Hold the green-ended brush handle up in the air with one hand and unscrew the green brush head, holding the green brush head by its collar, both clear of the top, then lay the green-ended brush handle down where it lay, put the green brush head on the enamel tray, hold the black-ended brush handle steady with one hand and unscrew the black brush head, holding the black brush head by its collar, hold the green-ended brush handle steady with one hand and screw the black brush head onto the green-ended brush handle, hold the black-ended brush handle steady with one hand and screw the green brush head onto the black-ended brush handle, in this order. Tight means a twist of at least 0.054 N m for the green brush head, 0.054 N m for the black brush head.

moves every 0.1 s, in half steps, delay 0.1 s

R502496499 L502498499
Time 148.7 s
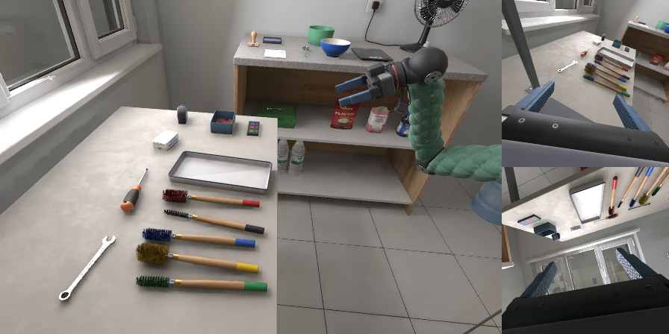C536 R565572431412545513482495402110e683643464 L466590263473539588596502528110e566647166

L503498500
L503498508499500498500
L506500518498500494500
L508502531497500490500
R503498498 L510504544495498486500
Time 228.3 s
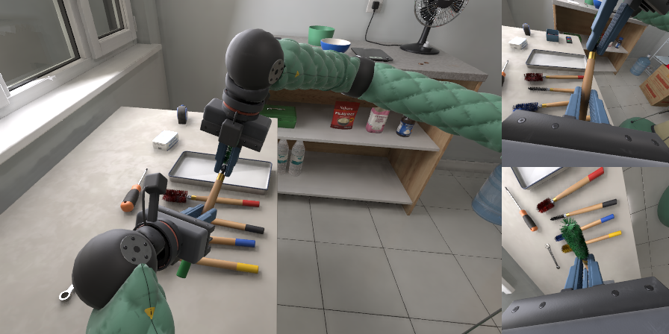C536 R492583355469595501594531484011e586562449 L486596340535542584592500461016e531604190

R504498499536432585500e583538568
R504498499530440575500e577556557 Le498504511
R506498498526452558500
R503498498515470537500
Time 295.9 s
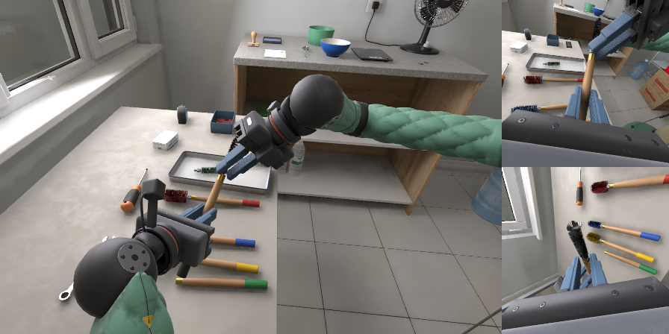C536 R492584354429570498567569526012e593597451 L486596340535537586592500462016e532603188

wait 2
R500496500502498503500
R501498502507486517500
R501498502515472537500
R502500503522458556500
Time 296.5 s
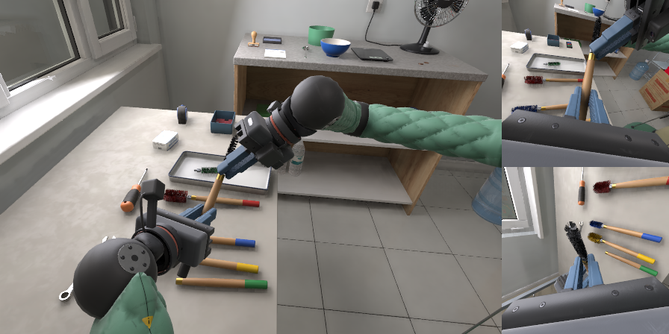C536 R491584354426567497563572530011e595598452 L485596340535536586593500462016e532603188

R502498503528448569500e602540554 L503496500
R503500500530444575500
R503498500529446573500e599532544
R502500499528448571500
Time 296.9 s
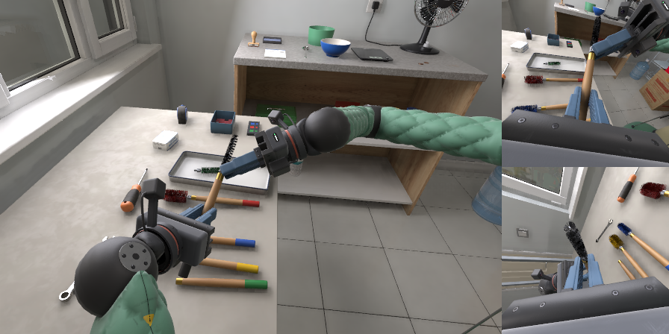C536 R491584355408531476513582556011e614605463 L485596340535537586593500462016e532603188

R502500499527450567500e562542514 L502496496
R502502499527450567500
R502500499527450570500
R502498499528450571500
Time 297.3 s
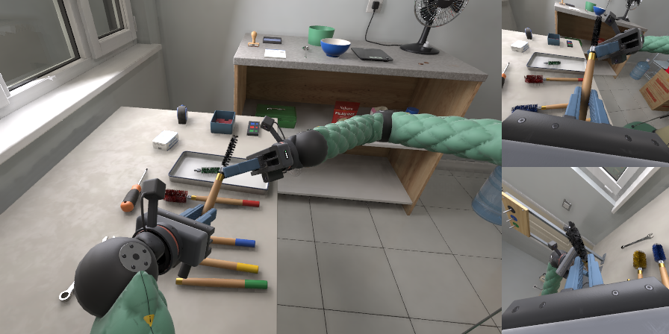C536 R491584355416494445454561564011e629611468 L485596340535537586593500463016e532603188

R502500499528452569500
R502498499531450572500
R502498499531448572500
R500498497531446576500
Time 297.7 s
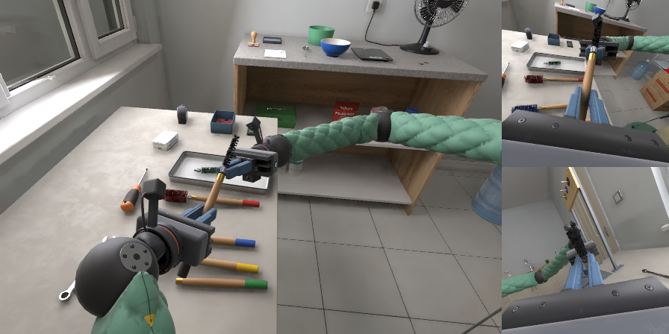C536 R492585355451473417413515547011e626610467 L485596340535537586593500463016e532603188

R500498497533444578500
R500496497536442583500 L503496498
R499494496539440586500
R501494494541436589500
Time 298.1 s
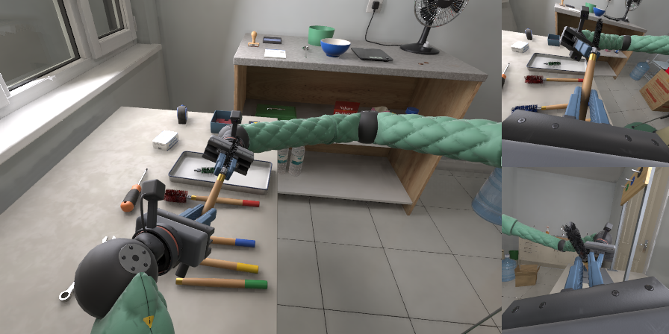C536 R492585355502480402410457507011e607607458 L485596340535536586593500463016e532603188

R502494493539436590500
R502494493539436590500
R504494495538436589500
R502492496541434592500e424414441
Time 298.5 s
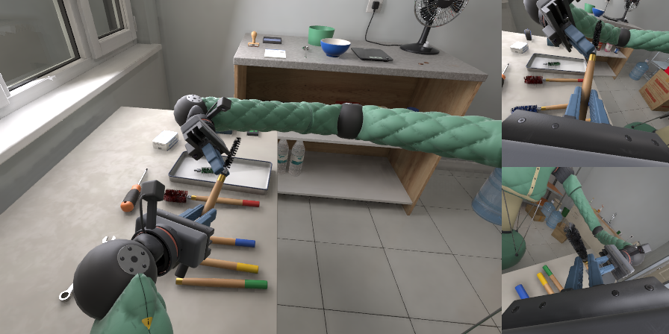C536 R491585355545522413460418459011e585594444 L485596340535536586592500462016e532604188

R502492496541436589500e446418458
R502492496541436589500e469426475
R502494496538436589500e484440489
R503494498538436589500
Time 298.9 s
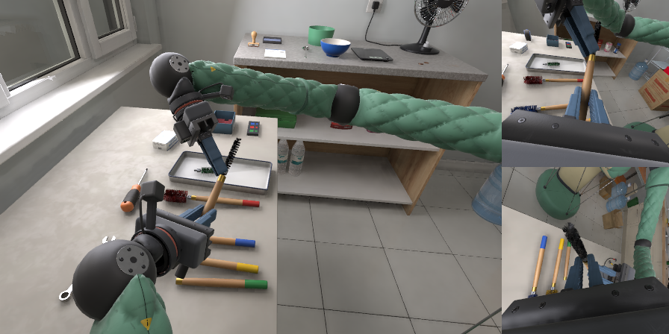C536 R491585355546574450537433436011e576577438 L485596340536536586592500461016e532604188

R503496498538434589500
R503496498538434589500
R503496498538434589500
R504496499538436589500
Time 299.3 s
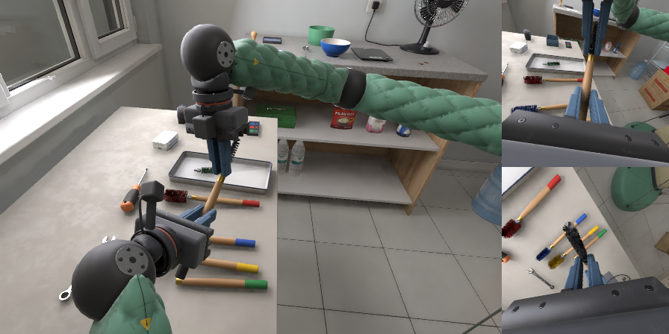C536 R491585355503599487589492456011e579568443 L485596340536536586592500461016e532604188

R504496499538436589500
R504496499537436587500
R502498499536436585500 L503496500
R503498498535438581500
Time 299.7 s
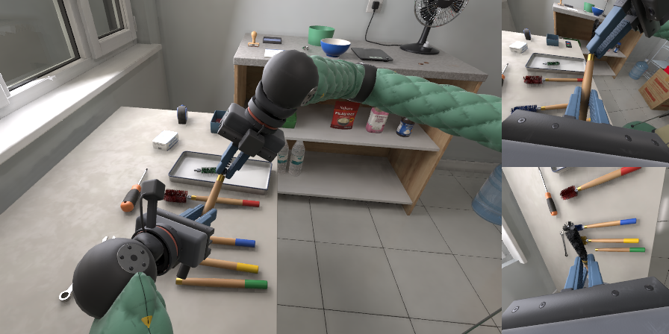C536 R492584355444583500583556505011e592568455 L486596340536537586592500462016e532603188

R504498499529450566500e572560544
R503498498519466546500
R500500497508484521500
hold
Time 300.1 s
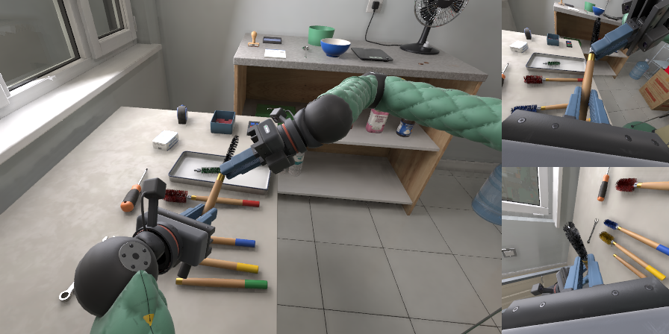C536 R492584355414549488541581542011e607578465 L486596340535537586593500462016e532602188

hold
hold
R502498499500500500513
hold
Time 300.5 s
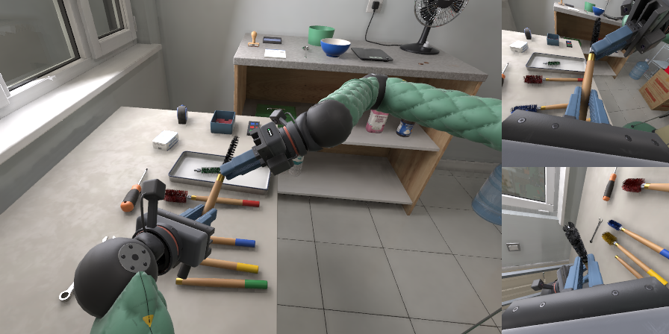C536 R492584355413547487537582543011e608579465 L486596340535537586593500462016e532603188

hold
hold
R502496496498504491500
R501492494494516475500
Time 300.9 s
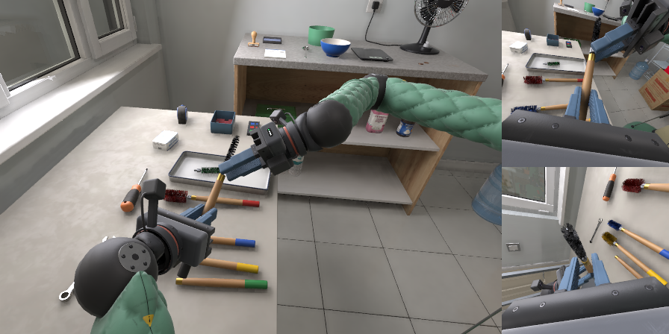C536 R492584355413547487537582543024e608579465 L486596340536537586592500462016e532603188

R498490494488532454500
R499494496479548434500
R501494494469562418500e401458429
R502494496466568413500
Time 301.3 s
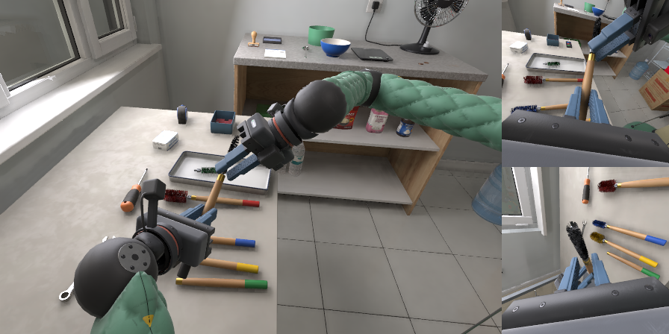C536 R491584354429570498568569525024e597573458 L486596340535537586592500462016e532603188

R502494499465568412500
R502492499463568413500e431472437
R503496500463566413500e449456448 Le500498510
R501494502464568415500e460466455 Le500504510
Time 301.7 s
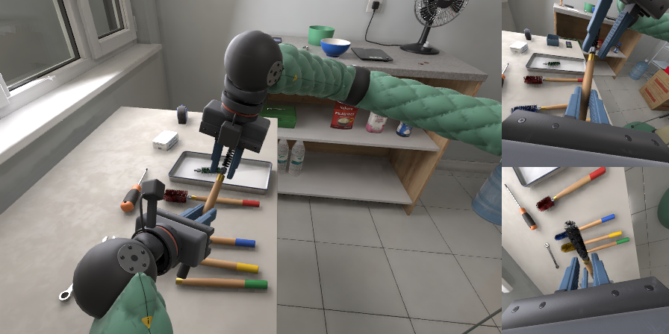C536 R491584354484599497595515472024e581566445 L485596340536537586592500462016e532604188

R501498502466568413500 L503500500
R500498500464566415500
R501500502463566413500
R502500503464566415500
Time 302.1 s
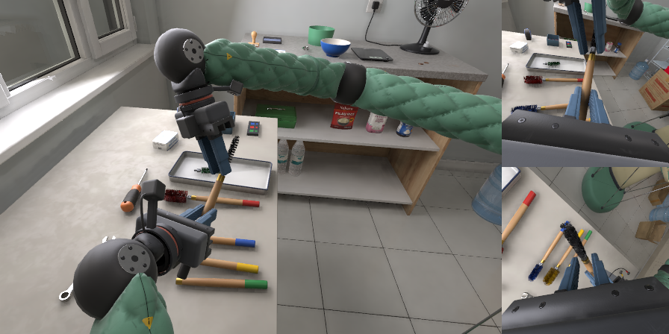C536 R491583354537587467560451437024e575565438 L486596340535536586592500462016e532603188

R504500502463568413500e509574506
R504498502461570414500
R504500502461570414500
R504500502463568416500
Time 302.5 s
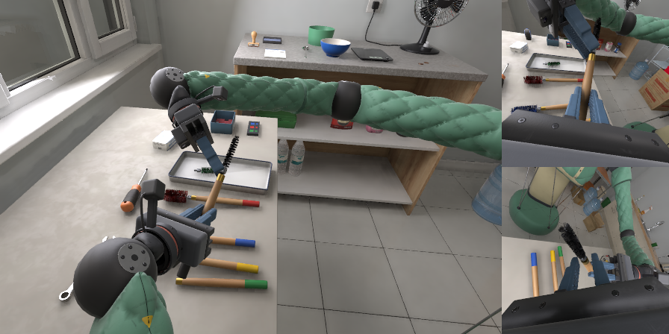C536 R491584355552543427486420442024e579579441 L486596340535537586592500462016e532603188

R504500502463568413500
R504498499461568414500e596572563
R504500499463568416500
R504498499465566419500
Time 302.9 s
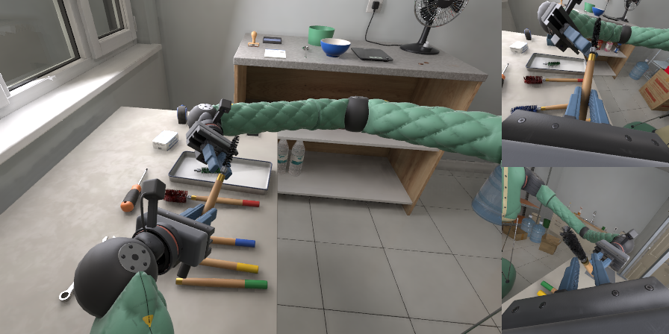C536 R491584355522496402421440485024e597594455 L486596340535537586592500462016e532603188

R506498498467562422500
R505500496468560427500
R505500496469558428500
R506498495471556430500 L500498497
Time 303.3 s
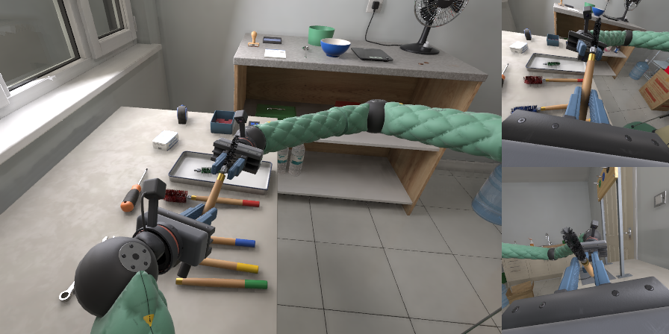C536 R491584355468475408406495534024e619601467 L486596340535537586592500462016e532603188

R506496495473554433500
R506498495474554435500
R506498495474552435500e498542484
R505498494475550436500e470500487
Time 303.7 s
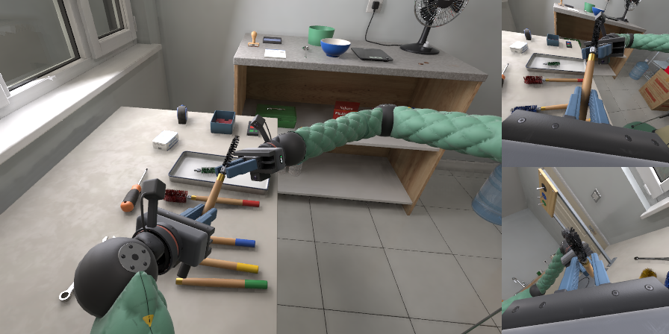C536 R491584355426486434436546561024e629608469 L486596340535537586592500462016e532603188

R505494496475552436500e449478485
R505492496474554435500e427472475
R504494495474552435500e413480463
R504494495473554430500e394472451
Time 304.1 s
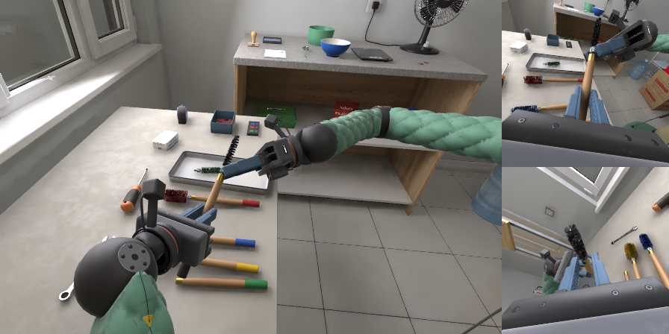C536 R492584355408516465489577563024e622606467 L486596340536537586592500462016e532604188

R504494495471558427500
R504492495475554432500e389466438
R504492495478544444500e410472442
R503492498487528462500e440480460
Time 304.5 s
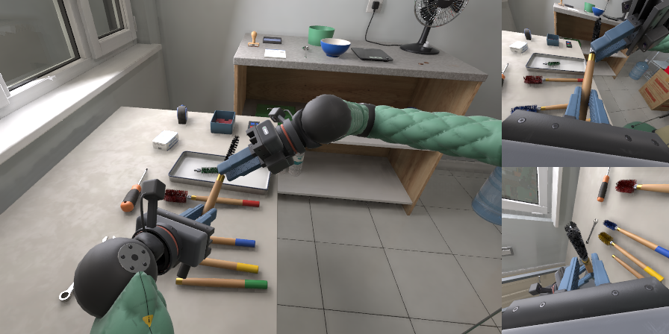C536 R492584354418557492550577539024e601600456 L485596340536537586592500462016e532603188

R503494498494514482500 L504496499
hold
R503496500
hold
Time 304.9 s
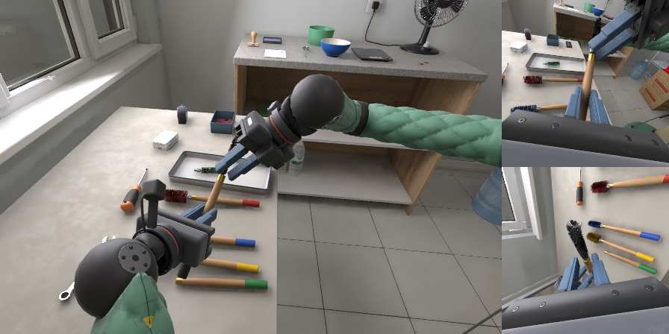C536 R492584354429570498567569526024e593596451 L486596340535537586592500462016e532604188

hold
L502496499
L502496499
hold
R503496500
hold
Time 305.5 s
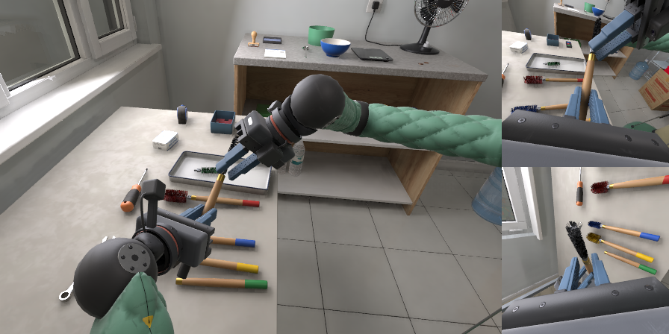C536 R492584354428570498567569526024e593596451 L486596340535537586592500462016e532603188

hold
R499498498
R499498498502500499476
hold
hold
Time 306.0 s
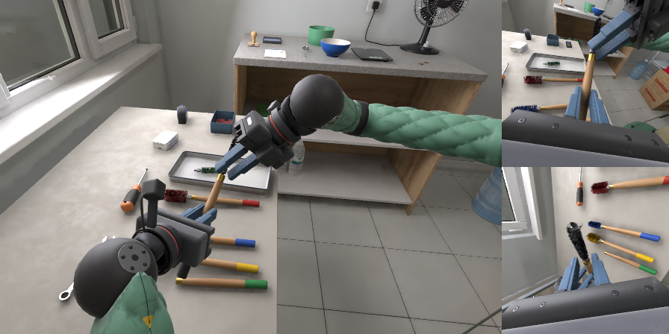C536 R492584355429570499567569527024e593596451 L486596340535537586592500462016e532603188

hold
hold
hold
R502496499500496503500
R502498499507486517500
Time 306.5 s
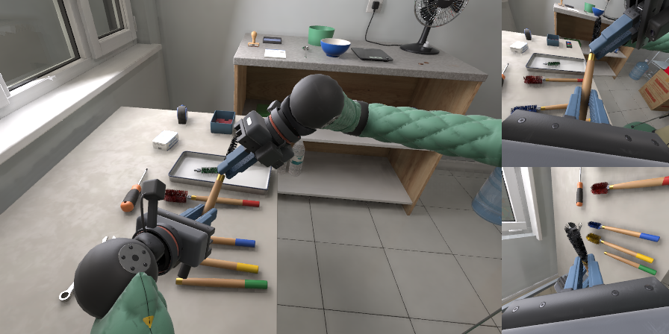C536 R492584355429570499567569527011e593596451 L486596340535536586592500462016e532604188

R502498499513472535500
R501500502520458555500e580534548
R502498503527448570500 L503496500
R504498502530444575500
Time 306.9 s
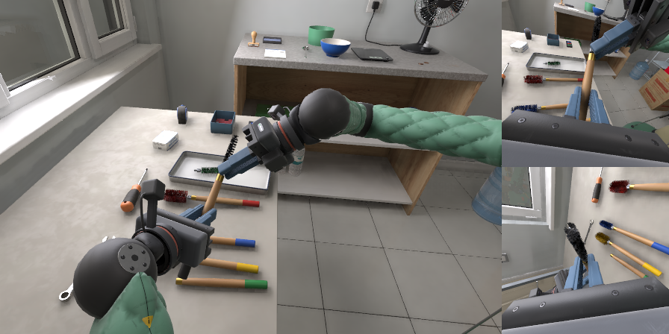C536 R491584354416553490544579543011e602600457 L485596340535537586593500462016e532603188

R503500500531446572500e599536544
R503500500528446569500
R502500499528448569500e566540516
R503500500528448569500 L502496496
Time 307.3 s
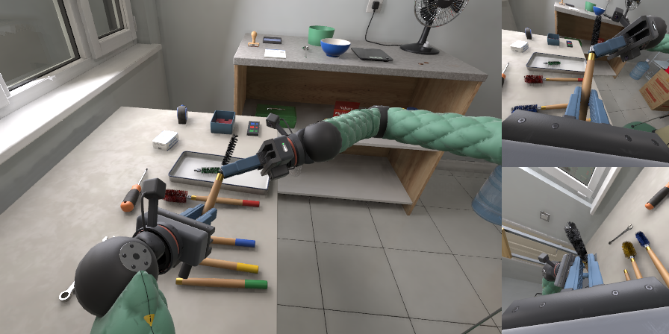C536 R491584355408511461482575564011e623607467 L486596340535537586593500462016e532603188

R502500499527450570500
R502500499527450570500
R502500499527452567500
R502500499529448570500
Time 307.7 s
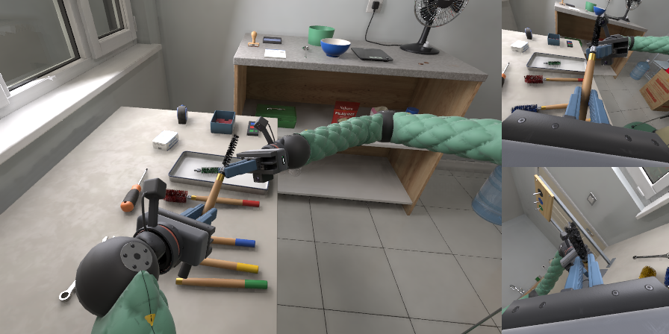C536 R492584355431480430429540559011e630611468 L486596340535537586593500463016e532603188

R502500499532446573500
R502498499533446575500
R500496497534446577500
R500496497534444579500
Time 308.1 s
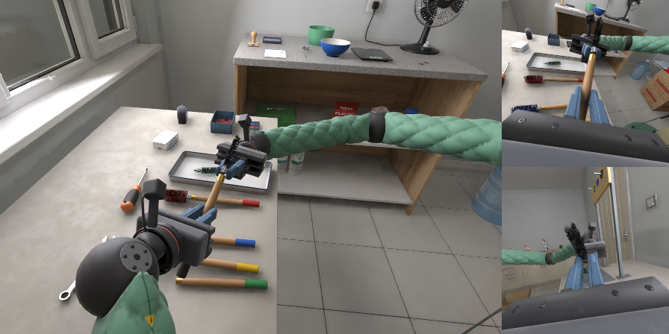C536 R492585355476473407405485528011e618609463 L486596340535537586593500463016e532603188

R500496497537438584500e369456427
R500494497538436589500 L503496498
R499492496541436589500
R502494496540436588500
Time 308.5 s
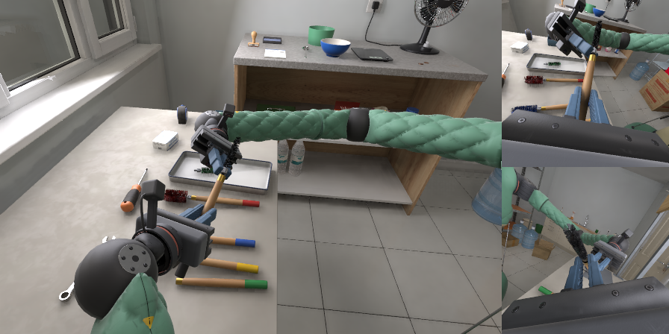C536 R492585356528499404430432480011e595601451 L485596340535536586593500462016e532604188

R502492496538436589500
R502492496539434590500e428414443
R502492496541436589500
R503494498540436588500
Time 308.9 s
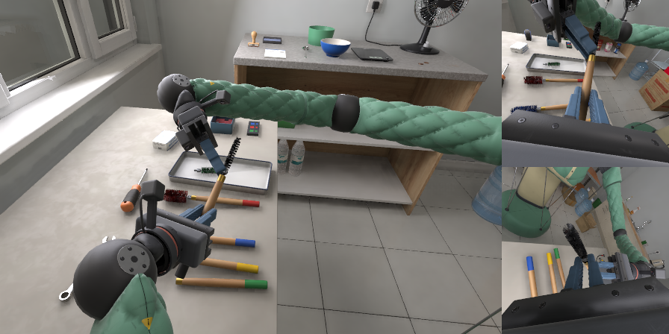C536 R491585355552549430499419442011e578584439 L486596340536536586592500462016e532604188

R503494498537436587500
R503494498538434589500
R502494499539436590500
R502496499538436589500
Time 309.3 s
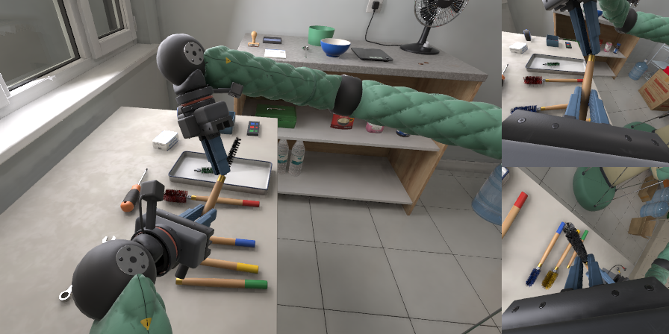C536 R492584355529591470569459441011e576571439 L486596340536536586592500461016e532604188

R503496500537436587500
R504496499537436587500e550492550 Le498506511
R504496499537436587500
R502496499537436587500
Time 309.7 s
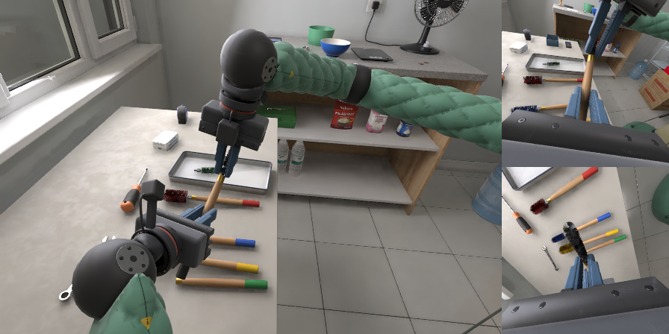C536 R492584355473596498594526479011e585566448 L486596340536536586592500461016e532604188

R502498499537436587500
R502498499535440581500
R504498499528452564500e569564543
R503498498519466546500
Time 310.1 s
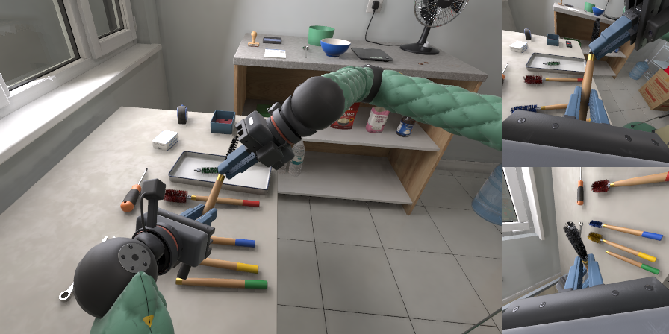C536 R492584355423564495560575529011e601572461 L486596340535537586593500462016e532603188

R502500499508484521500
R500498497502494506500
R500498497 L499496496
hold
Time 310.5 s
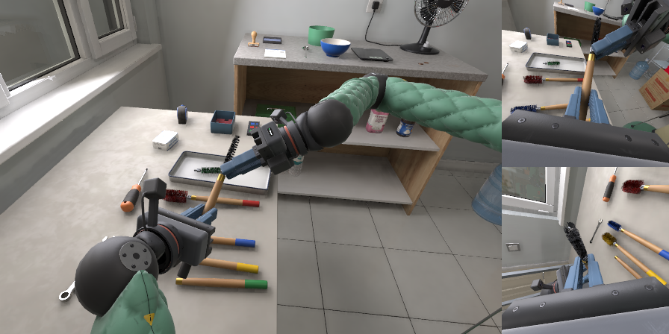C536 R492584355413547487537582544011e608578466 L486596340535537586592500462016e532603188

R502498499499500498513
L503496498
hold
hold
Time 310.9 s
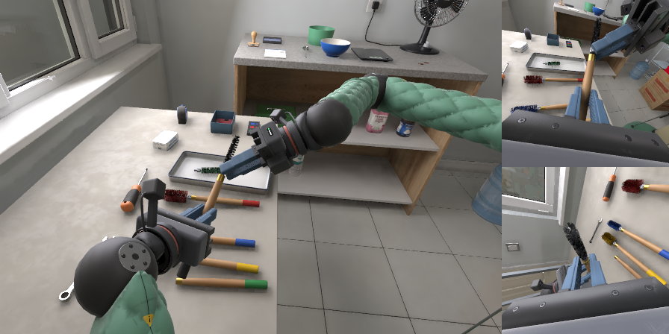C536 R492584355413547487538582544024e608578466 L486596340535537586592500462016e532604188

R500496497498504494500
R501494494495516476500
R500492493488532454500 L500496497
R500492493477550432500 L500496497
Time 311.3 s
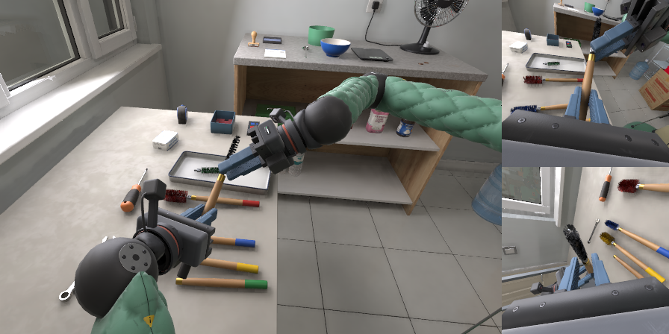C536 R492584355416553490545579540024e605577464 L486596340535537586592500462016e532604188

R499496496469562418500
R500494497466568413500e407466424
R502494499465568412500
R503494500465568412500e432470435 Le499504508
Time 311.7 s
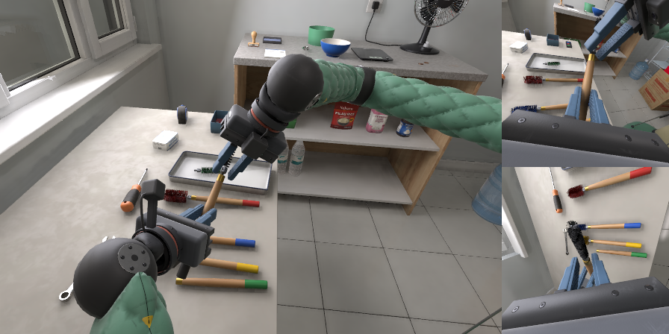C536 R491584354454589503589546500024e588569451 L486596340536537586592500462016e532604188

R503498500465568412500e448462446 L503498500e497508510
R501494502464570415500e458470454 Le497508512
R501494502464568415500
R501498502463568413500
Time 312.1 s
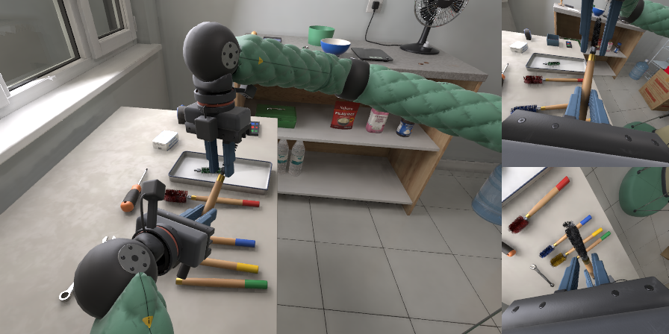C536 R491584355513598486585482450024e578561441 L486596340535536586592500462016e532603188

R501500502463566416500e481562477
R503502500463568413500 L503496500
R503500500464568415500
R504500499463568416500
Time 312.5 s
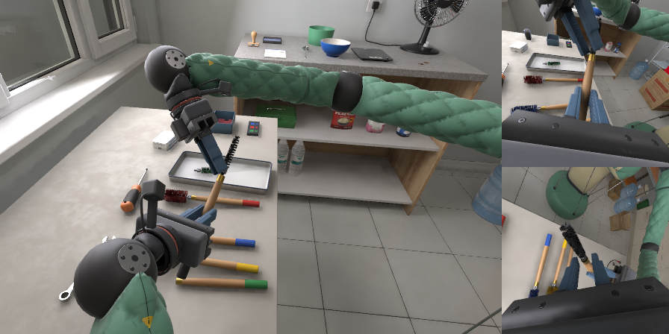C536 R491584355551568447525429434024e575571438 L486596340536537586592500462016e532604188

R506498501463568416500e549584539
R504500502461568414500
R504500502463570413500
R506502501463570413500
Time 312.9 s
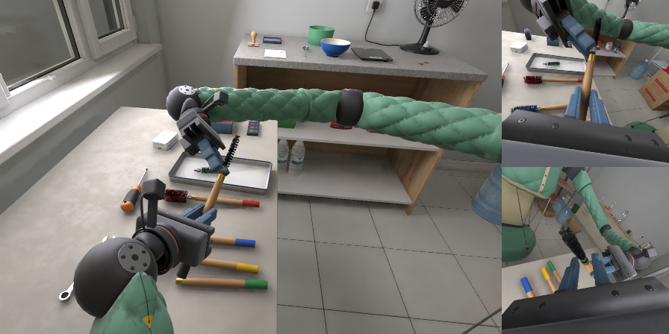C536 R491583355543519412450423460024e586587447 L486595340535537586592500462016e532603188

R504498499461568414500e608560565
R503498498463566420500
R505500496467564422500
R508502497469562424500 L500498497
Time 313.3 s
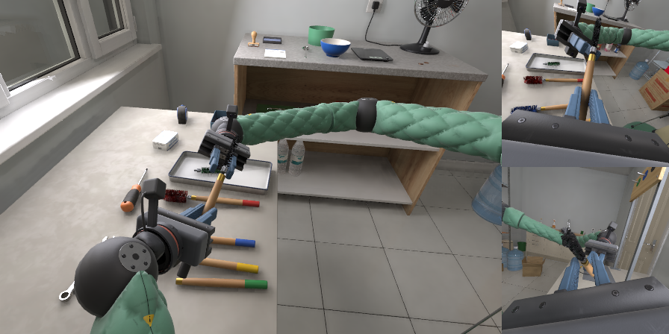C536 R491584355496481402407466511024e609598462 L486596340535537586592500462016e532603188

R505498496469558428500e575534527
R505498496472556431500
R506498495472556431500
R506498495473554433500
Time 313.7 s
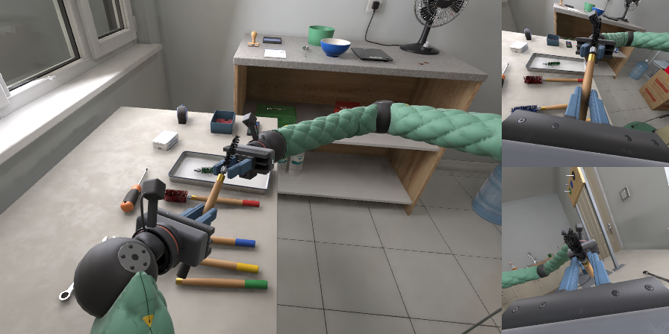C536 R491584355445478419417523550024e626603470 L486596340535537586592500462016e532603188

R505498494475552436500e495542484
R505496494476550438500e472508486
R506494495475552436500e450476487
R505492496474554435500e429468478
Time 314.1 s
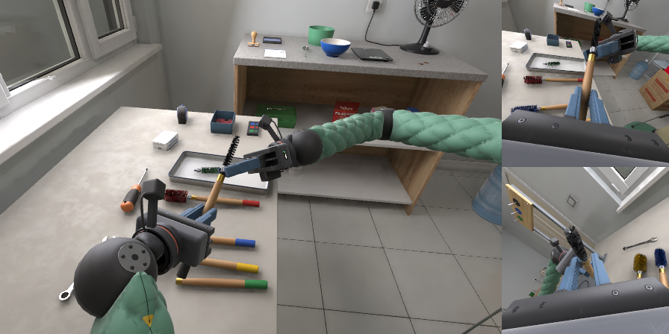C536 R491584355414500448460564565024e628609469 L486596340535537586592500462016e532604188

R505494494474552435500e412474465
R504496495473554433500e397474452
R504494495471558427500
R504492495475554432500
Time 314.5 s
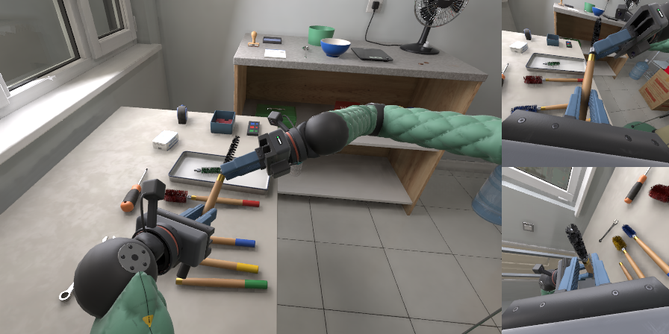C536 R492584355409536479520582554024e612602463 L486596340536537586592500462016e532604188

R505492494480544443500e407470442
R505492496486530461500e438476459
R504492499494514482500 L504496499
hold
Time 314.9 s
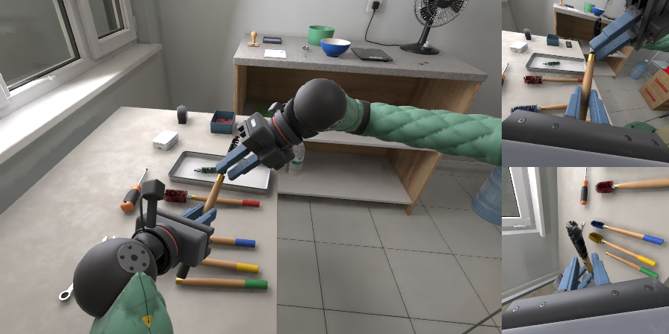C536 R492584354427568498565571528024e595596452 L485596340536536586592500462016e532603188

hold
hold
R499498498500500500500
R497500500500500500476 L502496499
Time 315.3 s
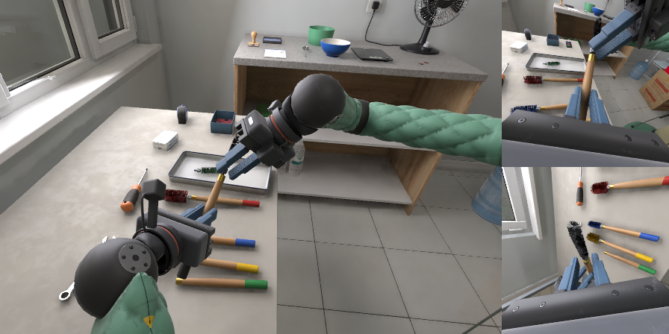C536 R492583354428570498567569527024e594595452 L486596340535537586592500462016e532604188

hold
hold
hold
R502496499500498503500
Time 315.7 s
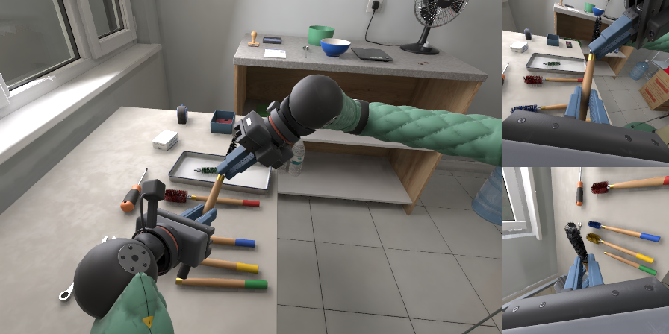C536 R492584355429570498567569527011e593596452 L486596340535537586593500462016e532604188

R502498499506488518500
R502498499515474537500
R501498502520458555500
R501498502527448567500e602540557 L503496500
